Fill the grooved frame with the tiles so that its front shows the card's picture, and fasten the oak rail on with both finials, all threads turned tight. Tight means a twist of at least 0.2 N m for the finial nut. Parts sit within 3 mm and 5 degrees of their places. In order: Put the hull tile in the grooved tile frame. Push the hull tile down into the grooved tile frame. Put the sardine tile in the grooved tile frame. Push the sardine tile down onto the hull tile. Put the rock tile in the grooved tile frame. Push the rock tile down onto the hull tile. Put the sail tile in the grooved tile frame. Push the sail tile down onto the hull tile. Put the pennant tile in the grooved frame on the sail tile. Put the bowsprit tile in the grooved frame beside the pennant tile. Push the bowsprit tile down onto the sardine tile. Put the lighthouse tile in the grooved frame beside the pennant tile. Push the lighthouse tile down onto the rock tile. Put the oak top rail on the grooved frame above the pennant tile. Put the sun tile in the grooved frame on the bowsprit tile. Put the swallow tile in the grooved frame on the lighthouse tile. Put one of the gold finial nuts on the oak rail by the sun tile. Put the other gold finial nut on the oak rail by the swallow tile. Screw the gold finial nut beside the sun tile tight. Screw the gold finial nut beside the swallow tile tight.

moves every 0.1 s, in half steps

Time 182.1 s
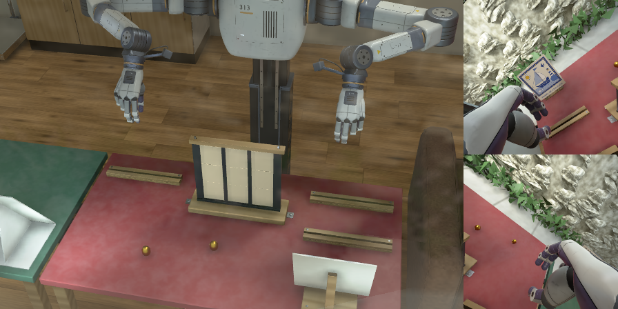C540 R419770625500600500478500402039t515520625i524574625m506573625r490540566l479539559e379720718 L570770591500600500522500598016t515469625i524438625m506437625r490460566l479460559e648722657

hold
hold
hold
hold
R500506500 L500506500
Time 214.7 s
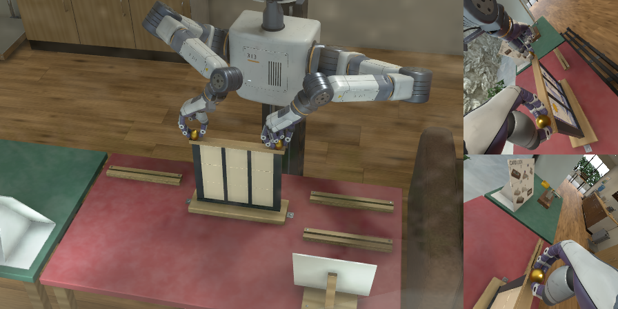C540 R463781613500600500406500535020t514529624i523564625m507563625r490542556l478542551e441718670 L526781599501600499599499485019t518470624i524437625m506435625r489458556l478458551e623749620

R496500495500580500500 L496500495503580502500
R496500495502548501500 L496500495504548500500
R496500495
R496500495500504500500 L495500497
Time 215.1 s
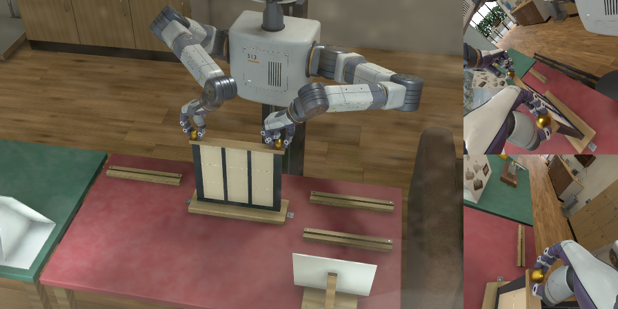C540 R463781613500600501425500566020t514529624i523564625m507563625r490543556l478542551e446719666 L526781598499600500586500450019t517470624i524436625m506435625r490457556l478458551e617751616

hold
hold
R496500495500498500500t503506499i500498500m500498500 L495500497501496498500t498495499i500503499m500502499
R495500497500490500500t501500500i500500501m500499500e502490505 L495500497501488498500t501500500i500499500m500500501
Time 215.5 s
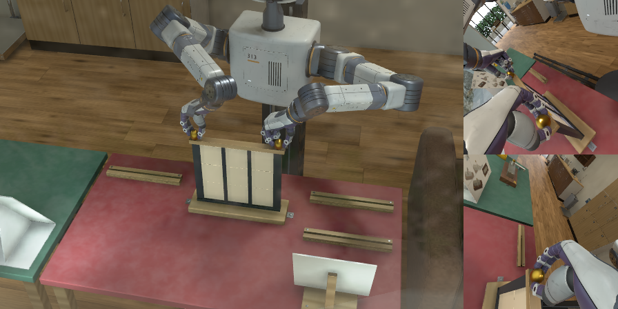C540 R463781613500600500425500566020t514529624i523565625m507563625r490543556l478542551e446719667 L526781599500600499587500450020t517471624i524437625m506435625r490457556l478458551e617751616

R495500497500464500500t500498500i500502500m500502500e497484514 L495500497501464498500t500502500i500498500m500498500
R495500497500438500500t500497500i500503500m500503500 L497500498503438499500t500502500i500497500m500497500
R497500496500410500500i500502499 L498500499502412501500
R500498500500398500500e455478544 L499500502500398500500
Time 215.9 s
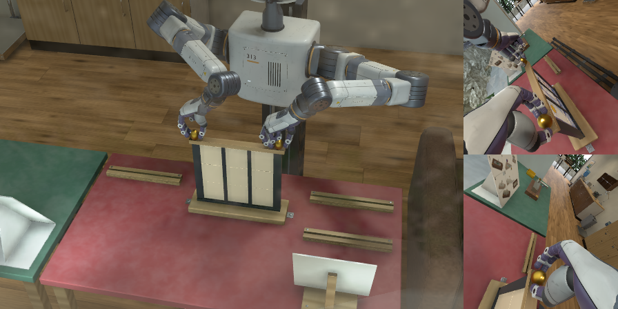C540 R462781612500600500406500535026t514525624i524567625m507566625r490543556l478542551e443716671 L525781598500600500599500485026t517474624i524433625m506433625r490457556l478458551e623750620

R501498503500392500500 L500500504500392500500
R501498503498396499500m500502500r500500501l500500501e436488554 L497498505500394500500
R497500501498398499500r500498502l500499501 L497500501500396500500
R498502499500396500500t501500500r501497504l501498505 L498500499500396500500e478446506
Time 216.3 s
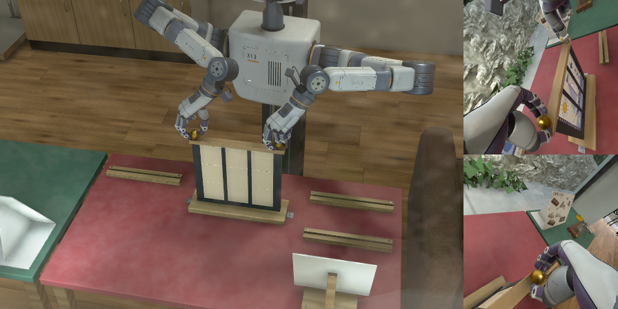C540 R463781612500600500407500464027t514525624i523567625m507567625r490542557l478542551e431714681 L526781598500600500584500554026t517474624i524433625m506432625r490457556l478458551e627743625

R498502499500394500500i500501501r500499506l500499503 L498502499500394500500
R500500500500392500500r500500505l500499502e411538561 L497500501500390500500t500499499
R497500501501390498500l500500502 L497500501501388498500
R497502501501388498500r500500502e418560557 L498500499499386497500e398426487
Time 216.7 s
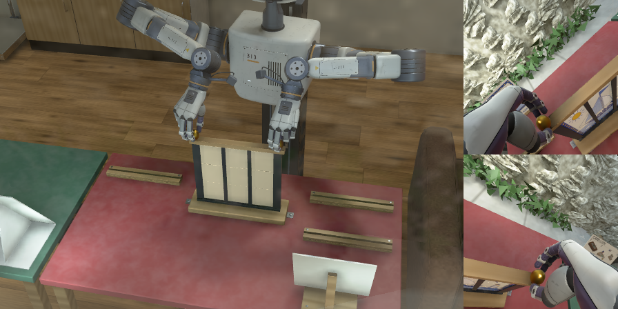C540 R463781613499600501455500410028t515525624i524568626m507568625r490541563l478540555e414721692 L525781598499600501527500596026t517474624i524433625m506432625r490457556l478458551e617732623

R498502499499390497500r500500502 L499502497499388497500
R498502499499394497500r500500502l500500502 L499500497499390497500
R498500499501398498500r500500502 L500500500502394497500e395454496
R499500497501400498500e462590490 L500502500502398497500e398444514
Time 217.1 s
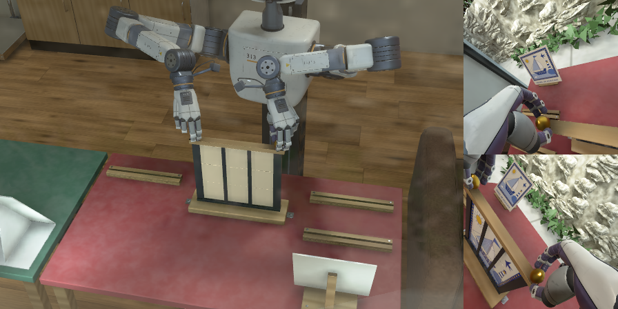C540 R463781613499600500527501404028t515525624i523568626m507568625r490541565l478540557e402734699 L525781598499600500455500589026t517474623i524433625m506432625r490457556l478458551e597721621

R501500498501400498500l501500501e471612466 L502502501502398497500t500500501i500499500r500501502l500501501e401438530
R498502499501394498500l501500501 L500500500501394498500e407456524
R497502498501394498500 L500498500501394498500e415466521
R501502498501402498500l500499501e520544443 L500500500501402498500t499500500r500500502l501501504
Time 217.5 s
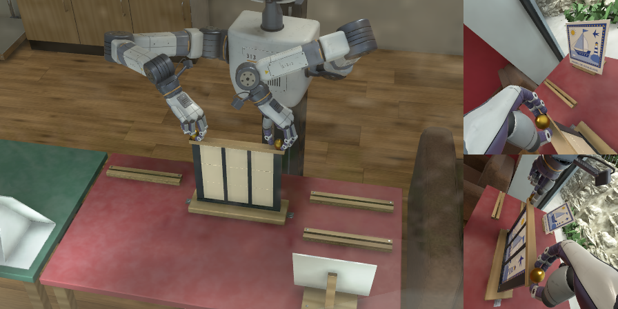C540 R462781613499600500582501443028t515525624i524568626m507568625r490541566l479540558e399751691 L525781598500600500408500539027t517474624i524432625m506432625r490458558l478459552e579712626

R503502499501416498500t500505500i500494500m500495500l500499501 L503498499500418500500t498496500i500505500r500502508l501502508e451496505
R502502501500444500500 L502500501500446500500
R501498498500470500500i500493500m500495500 L500500500500472500500t499496500
R499500502500492500500t500501500i500497499m500499500 Lt500501500i499505500
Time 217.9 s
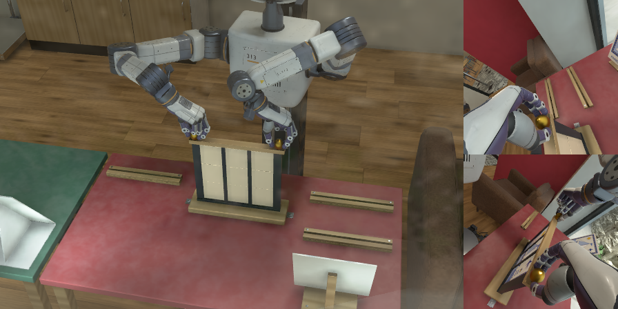C540 R463781612500600500598500482022t515528625i524565626m507564626r490541566l478539559e403755683 L525781598500600500400500498023t515472624i524436625m506432625r490460565l478461560e572712627

R499500502500508500500t500504499i499495498m500498499 L499500502500510500500t501497499i499501500m500501500
R499500502500538500500t501510498i499494498m500496498r500500497l501500498 L499500502500540500500t501492498i499503499m500503499r500500498l501500498
R500500500500568500500t501512497i499492498m499494498 L499500502500568500500t501488497i499504498m500505498r500500497
R497500501500592500500r500500497l501501497e472468558 L501500503500590500500t500490498i499506498l501499497e548490508
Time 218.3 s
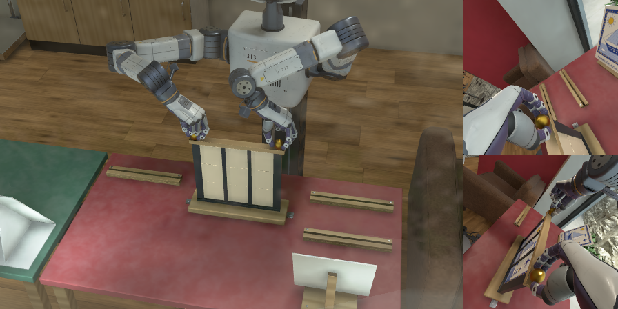C540 R463781612500600500592500461020t514529624i524564626m506564625r490541564l479539558e400755687 L525781598500600500402500520020t516470624i524436625m506433625r490460564l479461558e575711627

R500498500499604502500t502512497r500500497l501501497 L502500501500602500500m500504499r500500497l501500497
R500500500499608502500t502511497i498492498m500495498 L502500501500608500500r500500497l501500497
R500500500498606499500r500500497l500500498 L503500499500608500500t499491497l500500498e587508505
R501500498498606499500r500500497l500500498 L501500498500608500500r500499497l500500498
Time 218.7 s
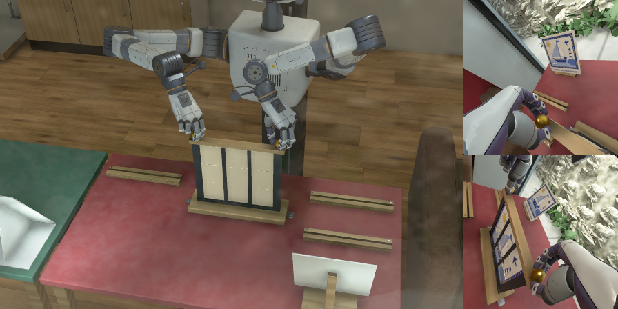C540 R462781613500600500544500410020t515529624i524564626m506563625r490541561l479540555e398746696 L525781598500600500438500579020t516470624i524437625m506434625r490460561l479461555e589711628

R501500498500606500500 L501500498500606500500
R501500498500608500500i498491497r500501497l500501498e544436470 L502500497500608500500t498490497r500499497l500499498e611548502
R501500498500612500500 L502500497499612502500
R501500498500616500500 L504500497499616502500e613572506
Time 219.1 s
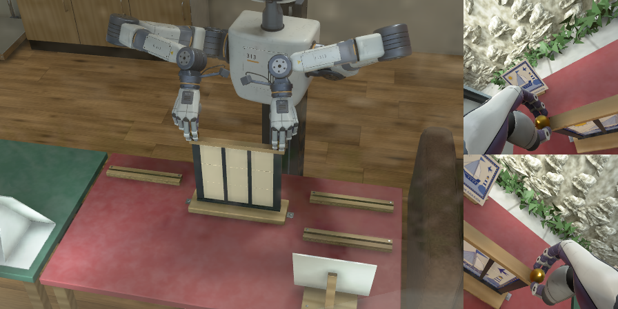C540 R462781613500600500473500404020t515529624i524564626m506562625r490541557l479541552e405734691 L525781599501600501508499600019t516471624i523438625m506435624r490459558l478460553e609719628

R500500496502614501500m500496499r500501499l500501499 L504500497499614502500t498489497i500503499m500502499r500499498l500499498
R499500497502610501500e584452435 L502500497499610502500
R499500497502606501500 L501502494499604502500
R501500498502604501500i499493499m500497499r499501499e595446457 L499500493499602502500r500498499l500499499e537576486
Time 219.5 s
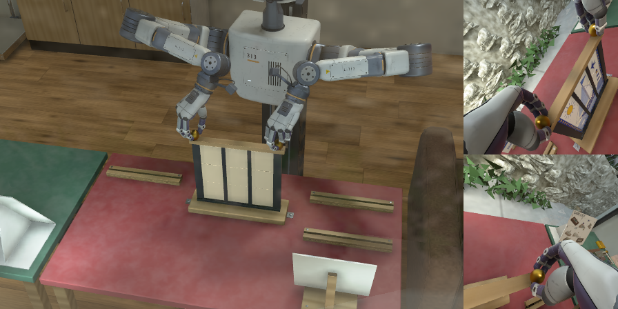C540 R463781613500600500415500448020t514528624i524563625m506562625r490542557l478542551e420725679 L525781599501600500573500568019t516470624i524438625m506434624r490458556l478459551e625734628

R499500497502604501500e605436467 L499500493502604501500e517590470
R499500497500606500500e607444472 L499500493502606501500e496588459
R499500497500610500500 L500502491502612501500t497489497
R497500496500612500500e563508457 L498502492501612503500
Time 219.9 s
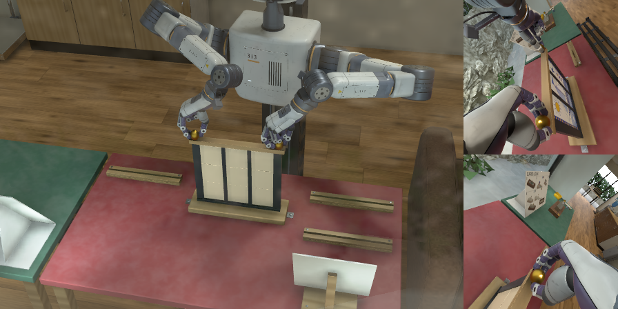C540 R463781613500600499401500517020t514528624i524563626m506563626r490543556l478542551e439716673 L526781599501600500600499504019t516470624i524438625m506434624r490457555l478458550e625749621

R497502496501598498500t504513497m500496498 L495500493501600503500t496490497
R497500496501576498500 L497500494501578503500
R497500498501544498500 L494500494502548501500
hold
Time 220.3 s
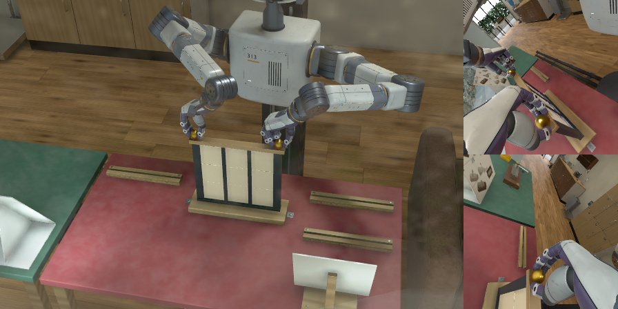C540 R463781613500600500424500565020t513529624i524563626m506563625r489543556l478542551e445720666 L526781599500600500587500451019t516470624i524437625m506434624r490457555l478458550e617753615

R498500499500504500500 L494500494500504500500
hold
hold
Lt495490497m500502500
hold
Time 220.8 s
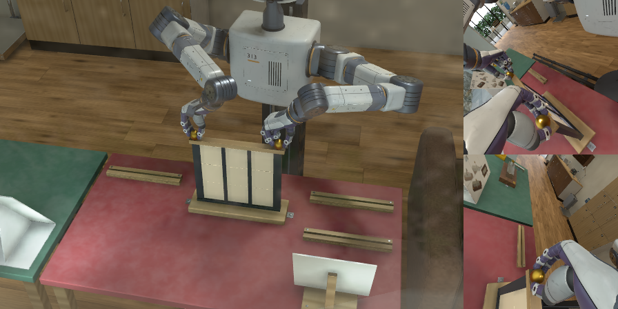C540 R463781613499600500426500567020t514529624i524563626m506563625r489543556l478542551e445720666 L526781599500600500586500449019t516470624i524437625m506434624r490457555l478458550e616753615

hold
R493502496
hold
hold
hold
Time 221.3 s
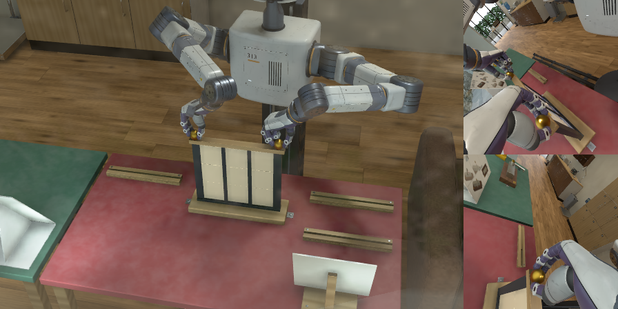C540 R463781613500600500425500567020t514529624i524563626m506563625r489543556l478542551e445720666 L526781599500600500586500449019t516470624i524437625m506434625r490457555l478458550e616753615

R495500497501496498500t502506499i499496499m500498499 L494500494500496500500t497495499i499502500m500501500
R495500497500488500500t501500500i500500501m500499500 L494500494500488500500t501500500i500500501m500501500
R495502497500464500500t500498500i500502500m500502500 L494500494500464500500t500502500i500498500m500498500
R496502495500438500500t500496500i500505500m500505500e485480524 L496502495500436500500t500502500i500498500m500497500e540486527
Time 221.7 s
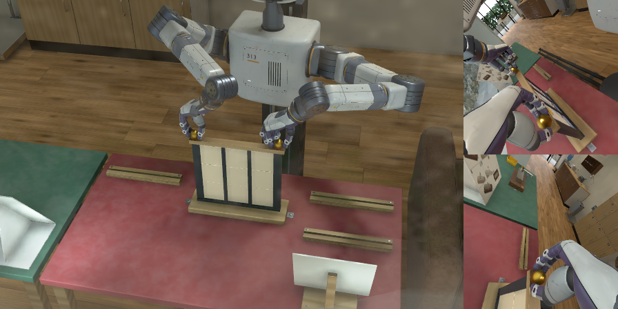C540 R462781612500600500420500559023t514526625i524563627m506564626r489543556l478542551e444719667 L526781598500600500590500457023t517473624i525436626m506434625r490457555l478458550e618752616

R497502498500412500500 L498502499500410500500m500498500
R499498502500398500500 L501500503500396500500
R503498504500392500500t500499500e444484551 L500498504500392500500m500501500e533470535
R499498502500394500500 L497498501499396502500
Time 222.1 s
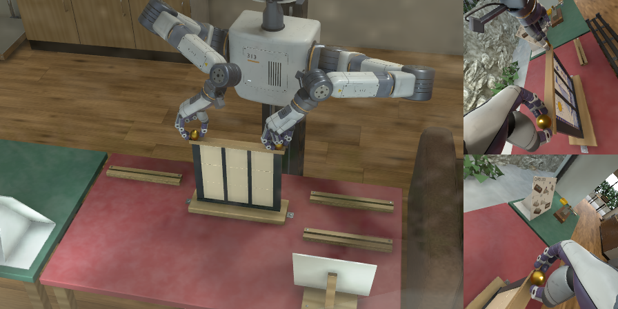C540 R462781612500600500401500489030t514523625i524568627m506568625r489543556l478542551e436715675 L526781598501600500595499530025t516474624i525435626m506433625r490457555l478458550e627748623

R498502499500396500500t500500499i500502500r500500501l500500501 L498500499499396502500
R498500499500398500500t501502500i500502499r500499502l501498503e422512558 L498500499500396500500e479450504
R500500500501396498500i500501499 L497500501500394500500t500499499i500500499
R499500502499392497500r500500502e412536563 L497500501500390500500
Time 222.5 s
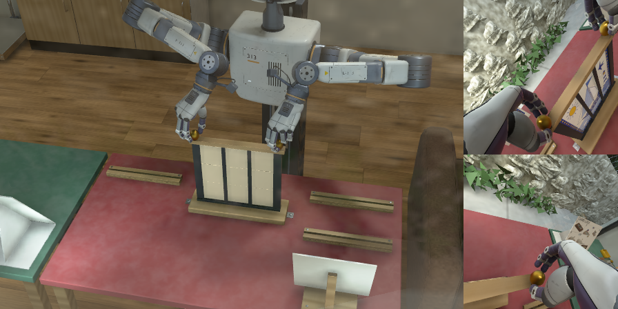C540 R462781612499600501425500433030t514524624i524570626m506568625r490542558l479540553e422717686 L526781598500600500560500580026t516474624i524435625m506433625r490457555l478458550e624739624

R497502501499388497500r500500502l500500502 L497500501500388500500
R497502501498388499500 L497500498501386498500t501499500e399428485
R497502498500390500500r500500502 L499500497501388498500
R498502499501394498500l500500501e445564533 L499500497502390497500
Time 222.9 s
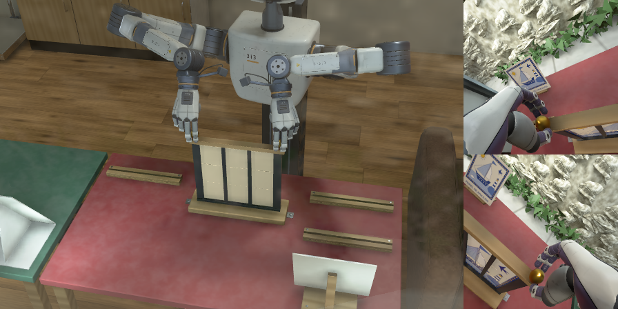C540 R462781612499600500501500400029t515525625i524570626m506568625r490542561l478540555e406729696 L525781598498600500481500598025t516474624i524435625m506433625r490457555l478458550e607726622

R499500497501396498500r500500502l500500502 L500500500502394497500t500499500e393446500
R501500498499396497500i500499500r500500502e462592490 L500502500502394497500e394434519
R499502497501396498500r500500502e470620463 L502500501501394498500e400440527
R496504500502392497500r500500502l501500501 L500500500501392498500e404450529
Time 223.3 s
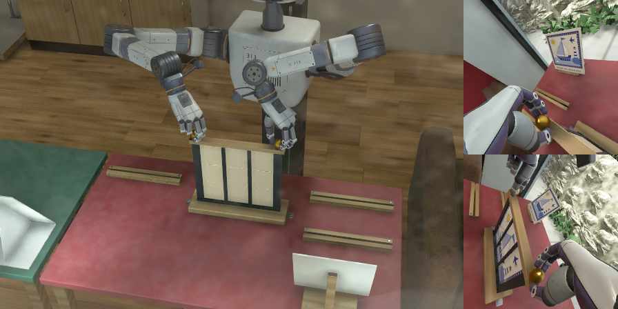C540 R462781612499600500565501424028t515525625i524569626m506568625r490542563l478540557e398746695 L525781598499600500421499561025t516473624i524435625m506433625r490457555l478458550e587715624

R498502499501392498500l501500501 L498500499501392498500e414472519
R503500499501402498500r500500502 L500500500501402498500t500501500i500498500r500501501l500500501e431484512
R504500500501420498500t500506500i500498500m500495500r500498502l500499502 L502500501501420498500t499496500i499503500r500503511l501503509e447488514
R503500499501448498500 L502498501500450500500i499503501m500500501
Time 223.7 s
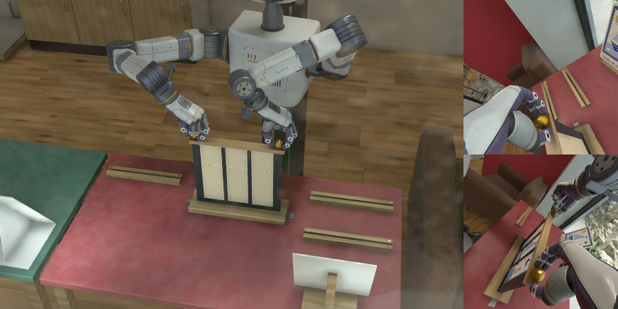C540 R462781612500600500597500476024t515528625i524568626m506566625r490541565l478539559e401755685 L526781598500600500400500503024t516472624i524435625m506433625r490459561l478460555e573711627

R500500500500472500500t500506500m500495500r500499501 L500498500500474500500m500499500
R499500502499492502500t500501500m500495500 L499500502500494500500t500501500i500499500m500501500
R500500500500512500500t500504499i499496499m500497499 L500502500500512500500t500497499i499502499m500503499r500500499
R499500502500542500500t501508498i499494499m500496498r500500498l501500498 L499500502500542500500t501493498i499503498m500504498r500500497l501500497
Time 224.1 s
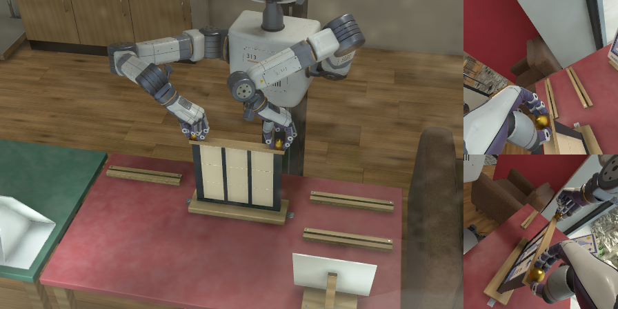C540 R462781612500600500597500477021t515529625i524567626m506563626r490540566l478539560e402755683 L525781598500600500400500502022t515471624i524435625m506433625r490460566l479461559e571710628

R499500502500570500500t501511496m500496497r500500497 L499498502500570500500i499503499m500503499e533488511
R499500502500594500500t501509497i499496499l501501497 L501498503500594500500m500503499r500500497
R500500500500604500500t501509497r500500497l501501497 L502498501500604500500t499494499r500500497l501500497
R500498500500608500500t501507499m500496499r500500497 L502500501500608500500i500503499e579498505
